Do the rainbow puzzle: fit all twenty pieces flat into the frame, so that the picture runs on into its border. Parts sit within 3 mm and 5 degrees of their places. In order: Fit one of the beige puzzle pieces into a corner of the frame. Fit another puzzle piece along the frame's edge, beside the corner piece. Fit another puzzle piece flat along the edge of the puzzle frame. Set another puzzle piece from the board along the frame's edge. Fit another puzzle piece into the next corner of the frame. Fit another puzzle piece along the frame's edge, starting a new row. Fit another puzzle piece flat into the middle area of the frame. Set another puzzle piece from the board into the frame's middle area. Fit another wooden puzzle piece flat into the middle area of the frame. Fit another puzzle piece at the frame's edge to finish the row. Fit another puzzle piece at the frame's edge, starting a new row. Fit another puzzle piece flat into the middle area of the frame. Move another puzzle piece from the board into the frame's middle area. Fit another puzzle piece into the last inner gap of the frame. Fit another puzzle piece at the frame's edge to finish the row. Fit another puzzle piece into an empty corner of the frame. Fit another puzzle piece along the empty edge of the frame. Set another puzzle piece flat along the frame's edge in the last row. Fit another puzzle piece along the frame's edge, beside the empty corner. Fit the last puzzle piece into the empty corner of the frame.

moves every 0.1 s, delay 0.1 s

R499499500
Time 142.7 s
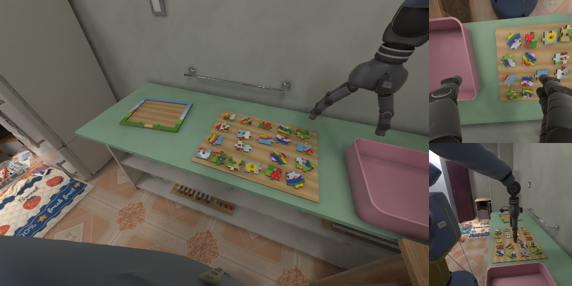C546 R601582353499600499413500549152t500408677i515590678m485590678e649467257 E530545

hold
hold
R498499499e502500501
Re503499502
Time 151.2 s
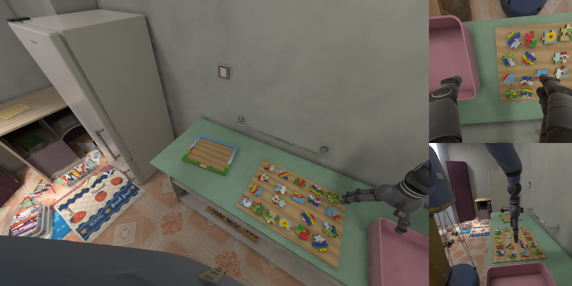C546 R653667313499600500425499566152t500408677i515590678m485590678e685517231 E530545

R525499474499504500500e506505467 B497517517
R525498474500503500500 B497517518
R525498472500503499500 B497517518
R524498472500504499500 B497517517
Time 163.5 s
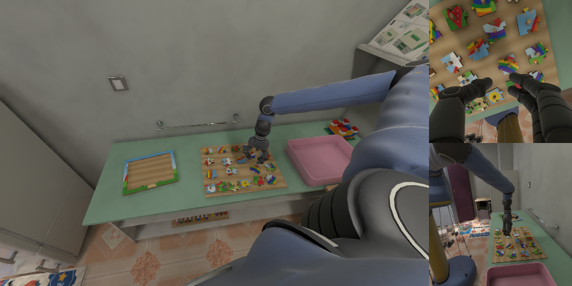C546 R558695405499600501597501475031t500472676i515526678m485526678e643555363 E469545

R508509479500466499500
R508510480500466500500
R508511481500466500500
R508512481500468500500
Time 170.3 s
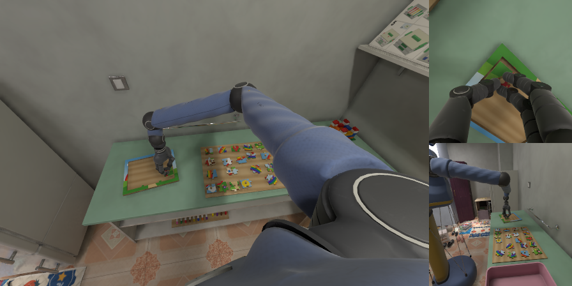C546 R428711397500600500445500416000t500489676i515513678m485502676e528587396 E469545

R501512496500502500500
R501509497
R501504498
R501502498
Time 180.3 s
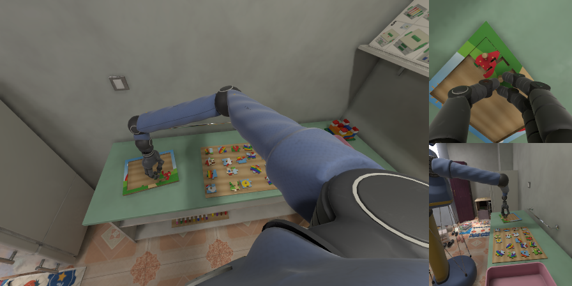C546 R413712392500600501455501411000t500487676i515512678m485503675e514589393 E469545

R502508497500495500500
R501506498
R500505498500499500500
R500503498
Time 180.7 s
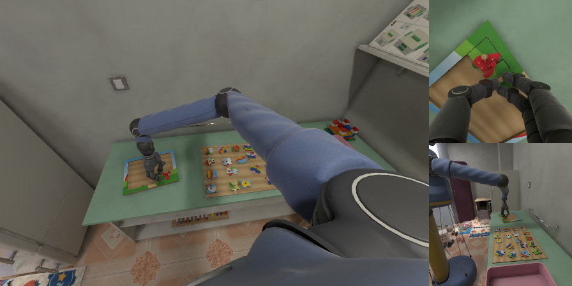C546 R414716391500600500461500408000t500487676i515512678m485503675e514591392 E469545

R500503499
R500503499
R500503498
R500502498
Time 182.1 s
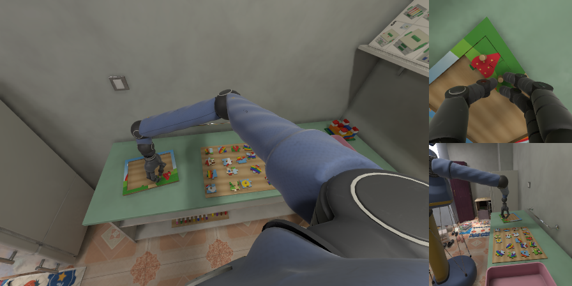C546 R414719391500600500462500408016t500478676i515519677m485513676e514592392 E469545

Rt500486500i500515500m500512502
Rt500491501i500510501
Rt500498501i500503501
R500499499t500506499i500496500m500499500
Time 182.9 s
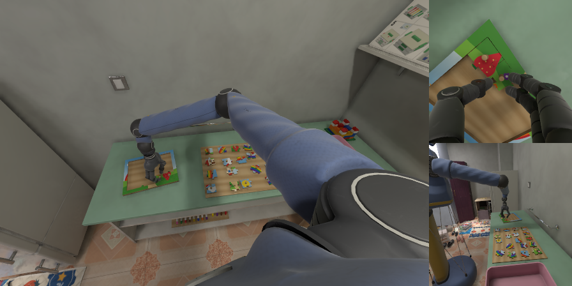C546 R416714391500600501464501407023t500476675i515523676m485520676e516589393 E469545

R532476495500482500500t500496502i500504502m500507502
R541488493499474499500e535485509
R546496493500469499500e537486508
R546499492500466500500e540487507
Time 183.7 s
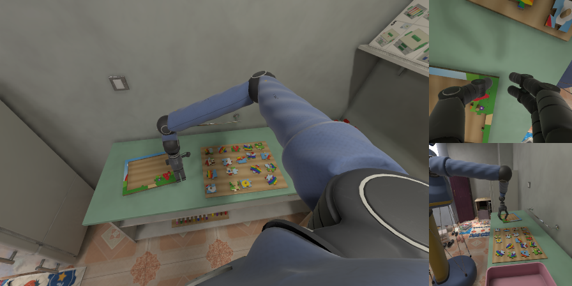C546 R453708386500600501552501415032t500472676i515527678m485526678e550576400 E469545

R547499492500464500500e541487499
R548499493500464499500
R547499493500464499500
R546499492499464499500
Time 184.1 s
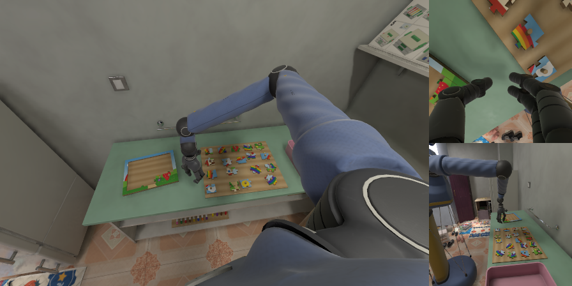C546 R471708383499600501586501449032t500472676i515527678m485526678e563572400 E469545

R547499492500464499500
R547499493500464499500e543488492
R547499492500464499500
R546498492500464499500
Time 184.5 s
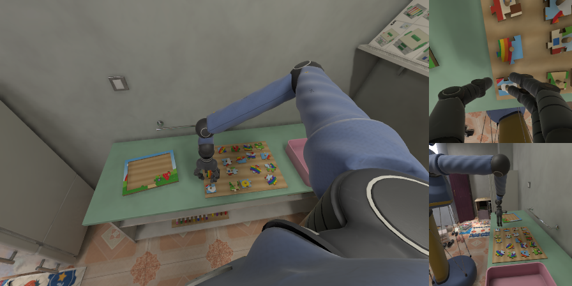C546 R492708380499600500600501502032t500472676i515527678m485526678e582567397 E469545

R546498492500465499500
R547499493500464499500
R548500492500465499500e544493481
R546500492500468500500e545491479
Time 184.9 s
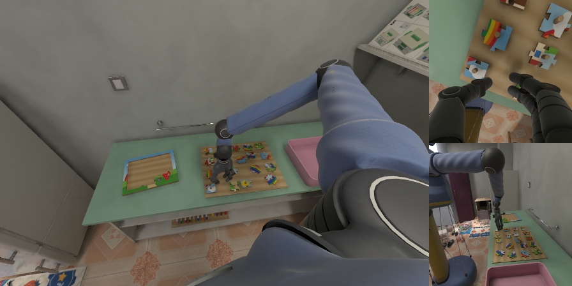C546 R515708377499600500581500559032t500472676i515527678m485526678e606563388 E469545

R541502493500472500500e539495479
R532507494499478499500e530504483
R520509496499485499500e520511487
R508508498500492499500e513513492
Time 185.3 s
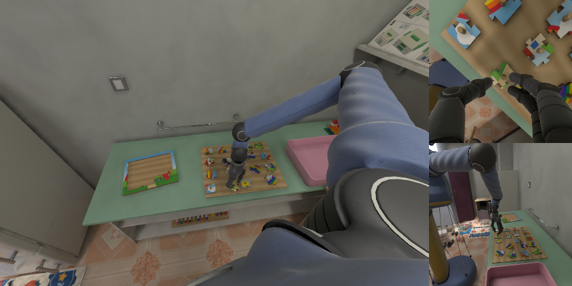C546 R529710375499600499558501582032t500472676i515527678m485527678e617562383 E469545

R501504499e505508497
R500501499500499500500
hold
hold
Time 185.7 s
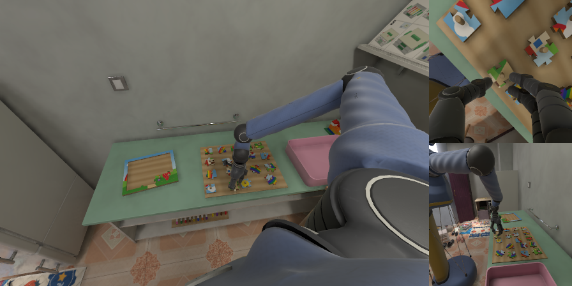C546 R530712375500600499553501585032t500472676i515527678m485527678e620566380 E469545

hold
R499499499
hold
R498499499
hold
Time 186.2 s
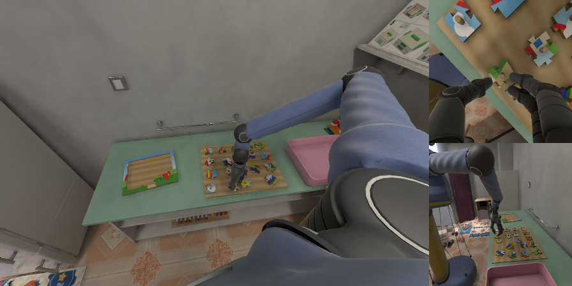C546 R530712375499600499553501585032t500472676i515527678m485527678e620566380 E469545

hold
hold
R500503500t500505500i500494500m500495500
R501507501
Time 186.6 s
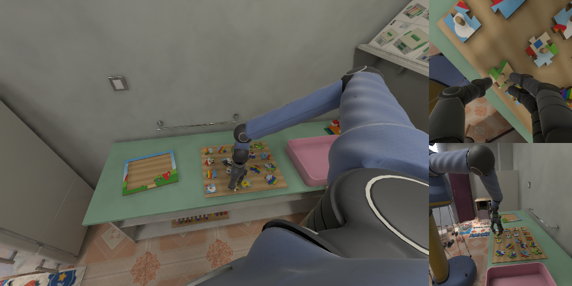C546 R530713376499600499553501585031t500473676i515526678m485526678e620566381 E469545

R501508500m500495500
R500508500t500505500i500494500m500494500
R499505499t500505500i500494500m500495500
R499502499i500494500m500494500
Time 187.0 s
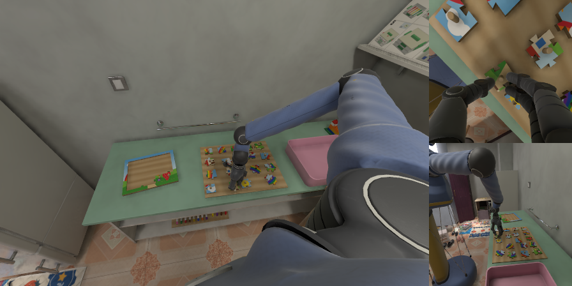C546 R530717376500600499553501585019t500478676i515520678m485520678e619568381 E469545

Rt500505500i500494500m500494500
R500499498t500505500i500494500m500494500
Ri500494500m500494500
Rt500505500i500494499m500494499
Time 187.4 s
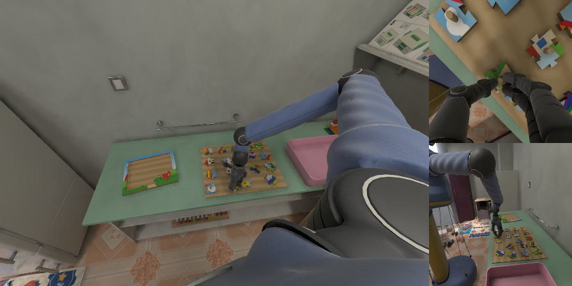C546 R530717376500600499553501585007t500484677i515513679m485514679e619568381 E469545

Rt500502499i500498499m500498499
Rt500506498i500496498m500496498
Rt500508496i500493497m500496498
Rt500509496i500492497m500495498
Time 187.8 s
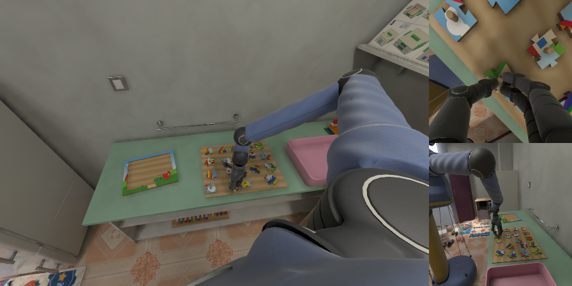C546 R530717376499600499553501585002t500486676i515512678m485509677e619568381 E469545

Rt500509496i500491496m500495498
hold
hold
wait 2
R500498499
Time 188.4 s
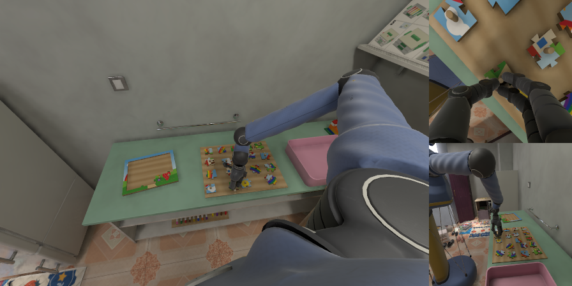C546 R530717376500600499553501585000t500487676i515512678m485504675e619568381 E469545

hold
hold
R500490499
R497481499501502500500
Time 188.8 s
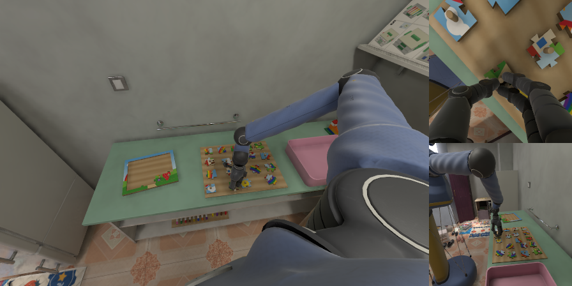C546 R530717376500600499553501585000t500487676i515512678m485504675e619568381 E469545

R484477500501507500500
R470478501500513500500e477492514
R457485503500521500500e463496521
R452494504500527500500e459505521
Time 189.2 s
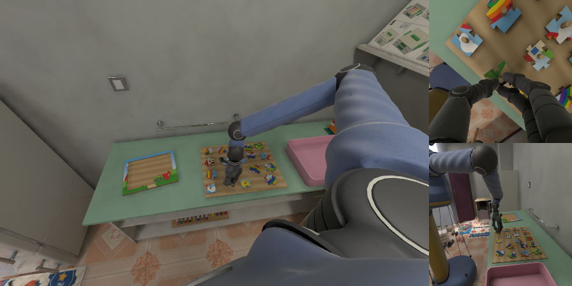C546 R521708377499600500565501576000t500487676i515512678m485504675e615565384 E469545

R451498503499531500500e457510519
R452498503500532500500e457508518
R452498502500533500500
R451498503500534500500
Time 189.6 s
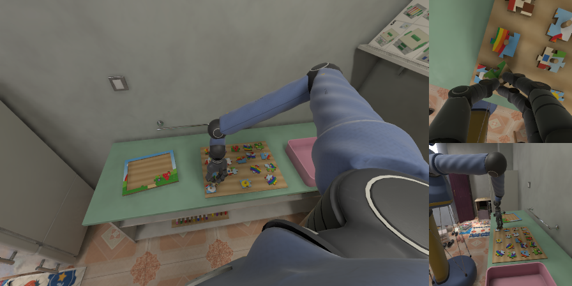C546 R497707379500600500595500531000t500487676i515512678m485504675e590568394 E469545

R452498503500534501500
R451498503501534501500
R452499503501533500500e456510508
R451498503500533500500e457508507
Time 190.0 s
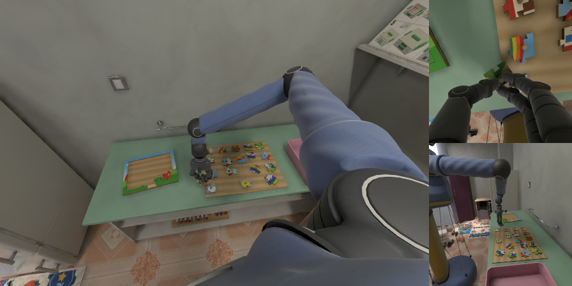C546 R476708380500600500598500480000t500487676i515512678m485504675e570573398 E469545

R451498503500534501500
R452498503501534501500
R452498503501534500500
R452498503500534500500
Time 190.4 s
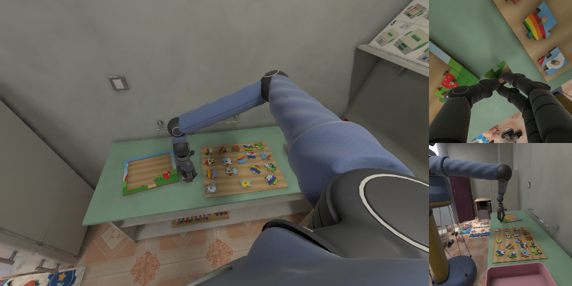C546 R457707382500600500579500439000t500487676i515512678m485504675e556577400 E469545

R452499503500533500500
R452499503501533501500e458512496
R452498503501534501500e455508495
R451498503500534501500e451498495
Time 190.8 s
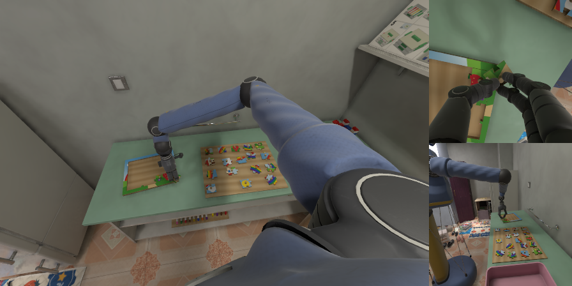C546 R433708384500600500533500405000t500487676i515512678m485504675e532583398 E469545

R451498503500533501500e452496494
R452497504501533500500t500507497i500489496
R453499503501531500500
R455501502501528501500
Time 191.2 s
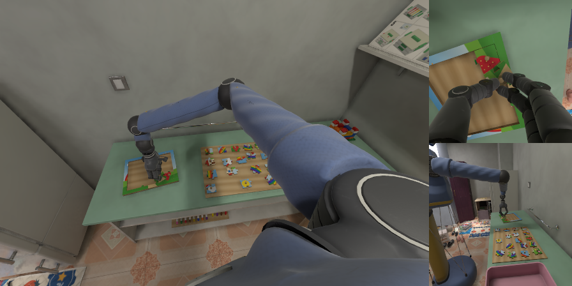C546 R412708386501600500483500401000t500487676i515512678m485504675e512584394 E469545

R464504502501523501500
R474507501501517500500
R486508500501511500500
R495506499501505501500
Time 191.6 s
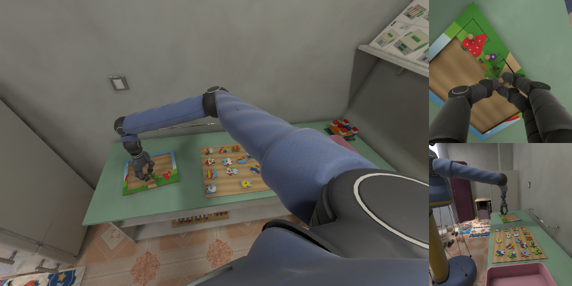C546 R401710387501600500458500409000t500487676i515512678m485504675e502588390 E469545

R500503499
R500500499
R499499498500500500500
hold
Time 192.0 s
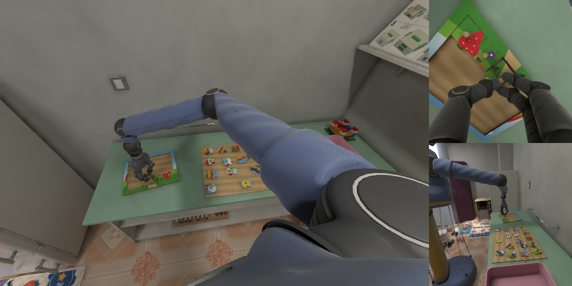C546 R400712387500600500456501410000t500487676i515512678m485504675e501590389 E469545

hold
hold
R502503498500497500500
R503507498500493500500
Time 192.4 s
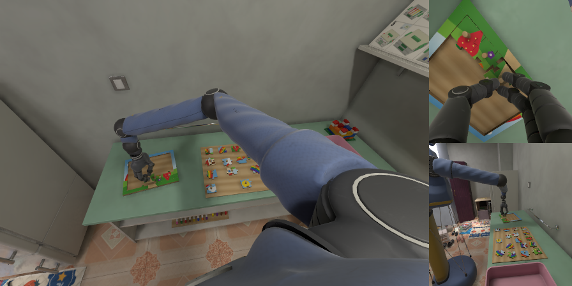C546 R400713387500600500457500410000t500487676i515512678m485504675e501590389 E469545

R503508498500494500500
R502507498500496500500
R501506498
R500503498
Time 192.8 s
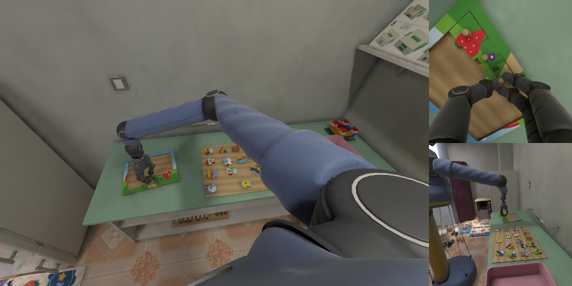C546 R401717386500600500464500407000t500487676i515512678m485504675e501592388 E469545

R500502499
R500503499
R500503499
R500502499
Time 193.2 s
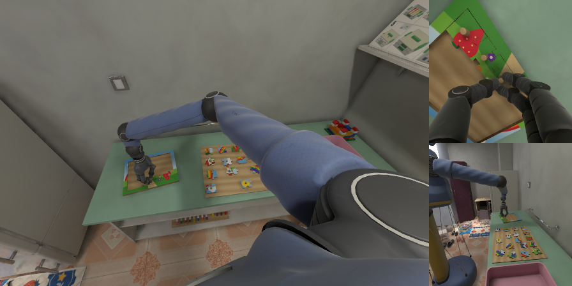C546 R401718386500600500463500407000t500487676i515512678m485504675e501593388 E469545

hold
hold
Rt500503499i500495498
R500500499t500500499i500500501
Rt500499500i500502500m500502500
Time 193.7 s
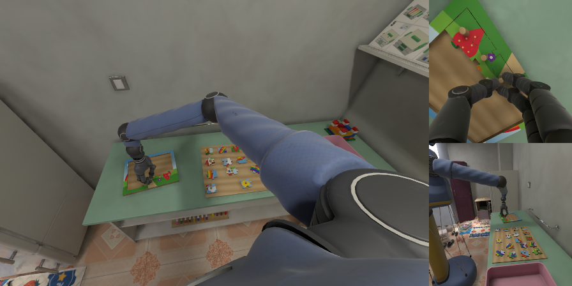C546 R401719387500600500463500407000t500486676i515512678m485504675e501593388 E469545

Rt500497500i500503500m500503500
Rt500497500i500505500m500505500
Rt500491500i500510500m500512501
Rt500484500i500516500m500518502
Rt500483500i500517500m500516502
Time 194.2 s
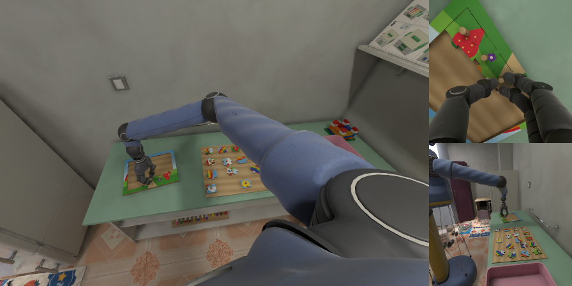C546 R401719387500600500463500407011t500481676i515517677m485512675e501593388 E469545

Rt500486500i500515500m500511502
Rt500491500
Rt500498501i500503501
R500499499t500506500i500496500m500499500
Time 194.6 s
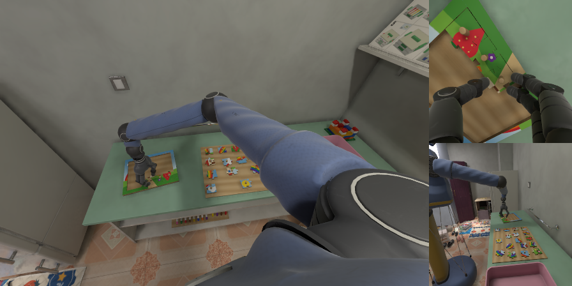C546 R401719387500600500463500407041t500464676i515532677m485524677e501593388 E469545

R500495500t500511498i500491499m500496499
R500487500t500512498i500490499m500494499
R506478502500504500500t500508498m500495499
R518472506500509500500t500505499i500495499e519482511
